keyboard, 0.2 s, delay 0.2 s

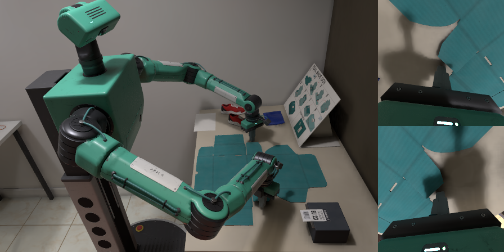R 182 910 775, -1 100 -1, 76 0 -64, 0. L 219 911 1201, -1 100 0, -87 -1 -50, 0. Base. Camera 940, -7 55 83, 99 12 0

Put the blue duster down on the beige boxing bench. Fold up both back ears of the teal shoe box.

R> f3 L> f3 s1
